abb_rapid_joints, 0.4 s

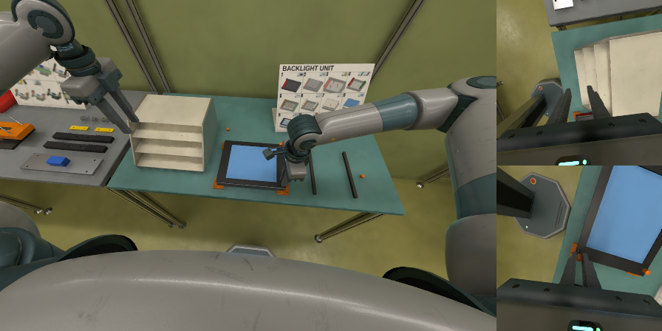R joints 87 30 -106 130 -104 78 2, 426 -99 77, 0 0 -100, 99 16 0, 14. L joints 74 70 -55 119 95 -110 -41, 477 419 267, -1 0 -100, 100 0 -1, 40. Torso joints 776. Base. Head 6 57. Camera 125 9 637, 54 5 -84, 10 -100 0
T_ROB_R: MoveAbsJ [87.2,30.3,-106.1,130.1,-103.8,78.3,2.4], vmax, fine, tool0;
T_ROB_R: g_MoveTo 14.0;
T_ROB_L: MoveAbsJ [74.2,70.1,-55.5,119.4,95.3,-109.7,-41.2], vmax, fine, tool0;
T_ROB_L: g_MoveTo 39.7;
Set_torso [775.9];
Set_base [0.0,0.0,0.0];
Set_head [5.7,57.2];

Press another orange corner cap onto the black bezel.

T_ROB_R: MoveAbsJ [87.1,30.1,-106.2,129.8,-103.8,78.3,2.3], vmax, fine, tool0;
T_ROB_R: g_MoveTo 8.1;
T_ROB_L: MoveAbsJ [74.1,70.2,-55.5,119.3,95.3,-109.6,-41.3], vmax, fine, tool0;
Set_head [5.5,57.1];
